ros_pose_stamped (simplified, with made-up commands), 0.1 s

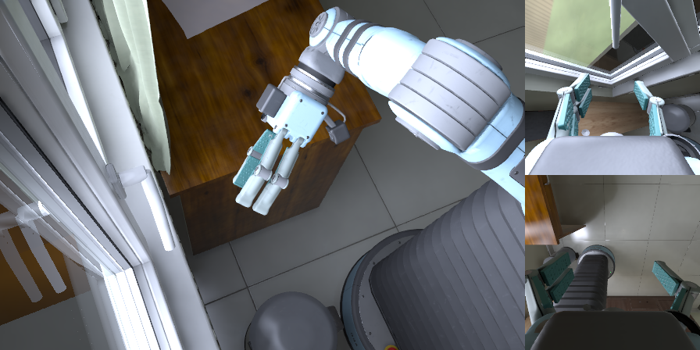R 552 -212 1126, 0 0 -100, 0 -100 0, 120. L 269 558 1236, -48 71 -51, 66 -8 -74, 70. Camera 53 684 1943, 30 -20 -93, -39 -92 7
right_pose: {position: {x: 0.5522, y: -0.2119, z: 1.1263}, orientation: {x: 1.000, y: 0.000, z: 0.000, w: 0.001}}
right_gripper: {position: 0.1199}
left_pose: {position: {x: 0.2691, y: 0.5583, z: 1.2355}, orientation: {x: -0.735, y: -0.462, z: 0.016, w: 0.496}}
left_gripper: {position: 0.0701}

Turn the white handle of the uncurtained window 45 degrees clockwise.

right_pose: {position: {x: 0.5521, y: -0.2119, z: 1.1264}, orientation: {x: 1.000, y: 0.000, z: 0.000, w: 0.000}}
right_gripper: {position: 0.1200}
left_pose: {position: {x: 0.2700, y: 0.5438, z: 1.2383}, orientation: {x: -0.736, y: -0.465, z: 0.022, w: 0.491}}
